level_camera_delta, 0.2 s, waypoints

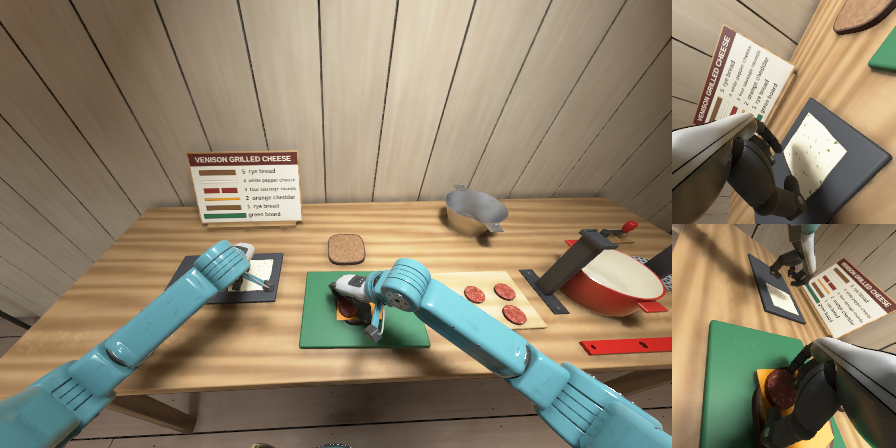R 32 522 283, 0 100 0, -72 0 69, 34, tips 15 13 110, 15 81 112, 6 44 74. L -251 492 364, -33 94 5, 4 7 -100, 24, tips 16 -20 107, 16 -74 108, 6 -44 74. Base. Camera 553, 0 66 76, 100 0 0

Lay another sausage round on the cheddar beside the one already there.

R507479502501501501501t500500500i500500500m500500500 L500500500500500500501t500500500i500500500m500500500 B500500500
